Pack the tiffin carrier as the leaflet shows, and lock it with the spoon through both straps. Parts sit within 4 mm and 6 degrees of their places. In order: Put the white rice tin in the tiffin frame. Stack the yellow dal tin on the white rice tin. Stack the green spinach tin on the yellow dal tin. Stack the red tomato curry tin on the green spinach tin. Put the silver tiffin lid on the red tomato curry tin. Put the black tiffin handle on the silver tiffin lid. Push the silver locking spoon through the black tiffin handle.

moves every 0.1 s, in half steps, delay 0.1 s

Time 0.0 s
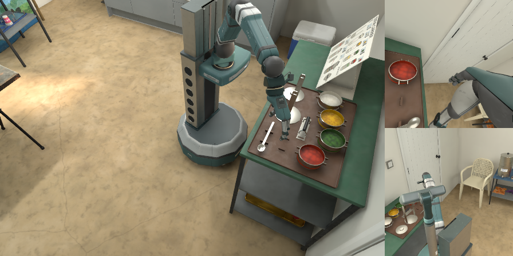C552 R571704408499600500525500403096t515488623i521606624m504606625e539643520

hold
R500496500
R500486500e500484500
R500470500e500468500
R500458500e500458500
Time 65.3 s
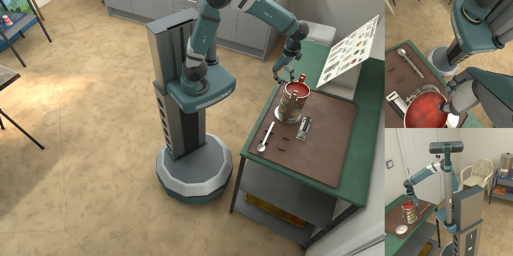C552 R594705473549584478421554529033t515519626i520578628m505556618e513607479

Rt500470497i495527496m501488462
Rt500480496i498516496m501500477
Ri498507497m501499490
Ri499502499m501499494
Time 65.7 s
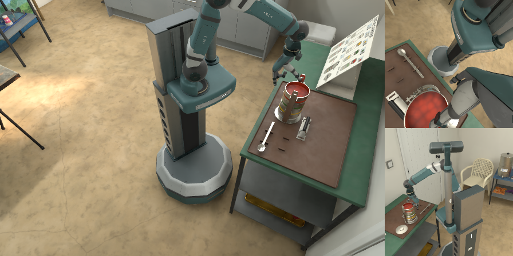C552 R594705473549584478421554529070t515489623i516604624m506543578e513607479

Rm500499496
Rt500508502i500493502
R501500508500508497500t500518502i500482502
R502500520498516493500
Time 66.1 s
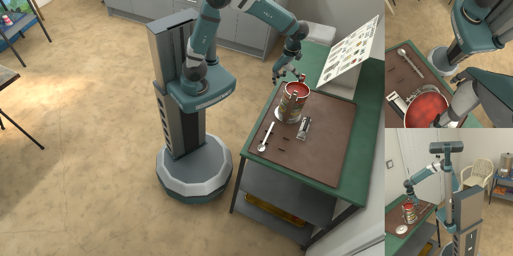C552 R594705474549584476422554531060t515495624i515597625m506543575e513607479

R505500535499528489500t500511500i500488500
R506500546500538484500t500509500i500491500
R511502556502546481500t500504500i500496500
R517502558505552481500t500504500i500496500
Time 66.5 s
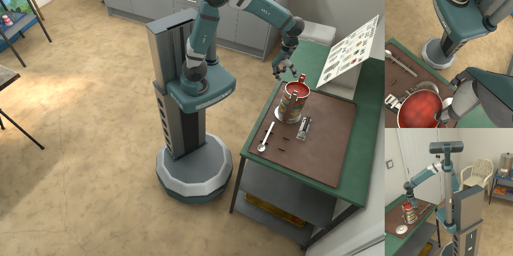C552 R596705484549578461444563554038t515510625i515583626m506543575e511606481

R523502557508554481500t500502500
R531502554511552480500
R535508546514552480500t500500499i500498500m500500499
R537518537516552480500t500505499i500493499m500500498
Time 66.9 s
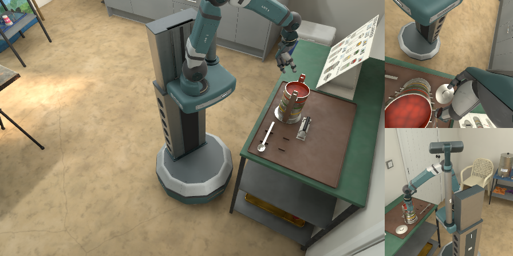C552 R602706493543575450474563573036t515511625i515581626m506543575e513607484

R536530529518552481500t500501500i500498500m500500499
R532538524519550482500i500502500
R532544518522550482500m500500501
R531546515522550482500
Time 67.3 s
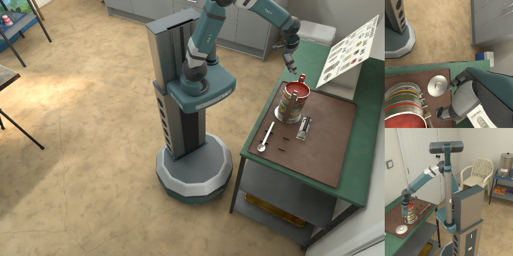C552 R609714498532578446514552584034t515512625i515580625m506543574e519609485

R528550513524548483500
R528552510527548483500
R528552507529548483500
R526554506529546483500
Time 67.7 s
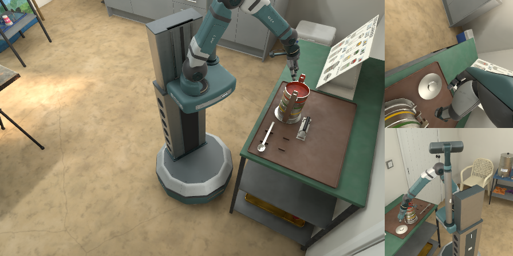C552 R616726501522586454554529579035t515512625i515581625m506543574e526612487

R526554506531544484500
R525554505531544484500
R523552503530538486500
R520548501526532487500
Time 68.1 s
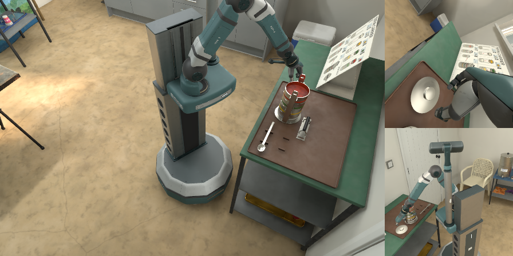C552 R621737502519592466576508564035t515512625i515581625m506543574e535617488

R512540502516520493500
R503530500
R500518500501502498500
hold
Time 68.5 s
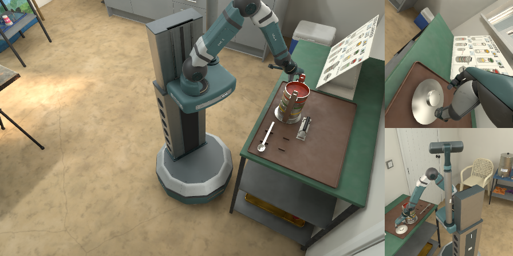C552 R623744502519594472582500557035t515512625i515581625m506543574e540621488

hold
R500500500
hold
hold
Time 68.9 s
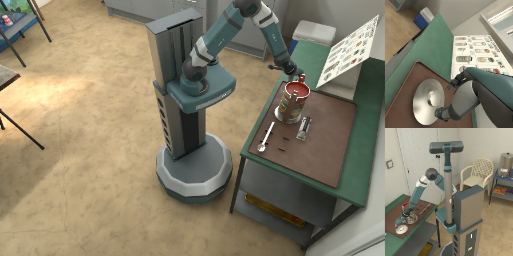C552 R623744502519594472582500557035t515512625i515581625m506543574e541621488

R500512500t500501500
R500526500t500505500i500495500m500500499
R500532500t500501500i500499500m500501500
R500530500t500505500i500495500m500500499
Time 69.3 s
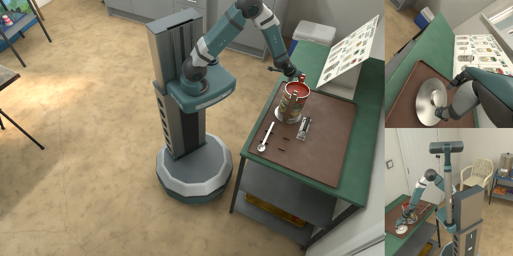C552 R623748502519594472582500557031t515515625i515578625m506543574e544624489

R499524502t500504500i500495500m500500501
R500518500
R500510500t500504500i500495500
Rt500504500i500495500
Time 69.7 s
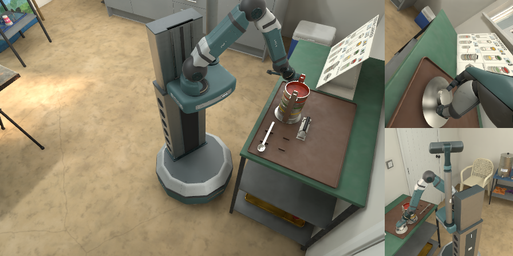C552 R623752503520594472582500557026t515518625i515574625m506543575e546626489

Rt500505500i500495500
Rt500506500i500494500
Rt500501500i500494500
Ri500493500
